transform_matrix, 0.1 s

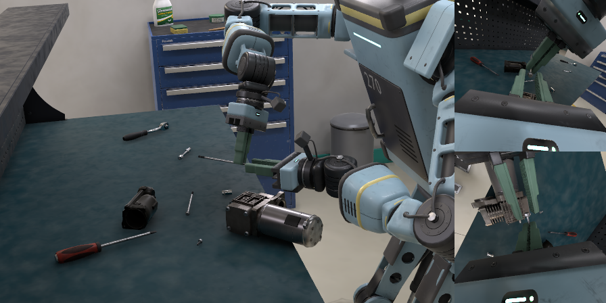R 440 12 170, 28 31 -91, 59 69 42, 3. L 414 40 161, 77 -64 -4, -64 -77 -1, 21. Base. Camera 655 1385 697, -13 -93 -34, -99 15 -5
right matrix: -0.757 0.593 0.276 0.440 0.654 0.688 0.314 0.012 -0.004 0.418 -0.908 0.170; gripper: 0.003
left matrix: 0.025 -0.641 0.767 0.414 -0.033 -0.767 -0.641 0.040 0.999 -0.009 -0.041 0.161; gripper: 0.021
base: 0.000 0.000 0.000

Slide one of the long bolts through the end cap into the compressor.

right matrix: -0.756 0.593 0.276 0.440 0.654 0.688 0.314 0.012 -0.004 0.418 -0.908 0.170; gripper: 0.000
left matrix: 0.025 -0.643 0.766 0.414 -0.032 -0.766 -0.642 0.040 0.999 -0.008 -0.039 0.161; gripper: 0.000
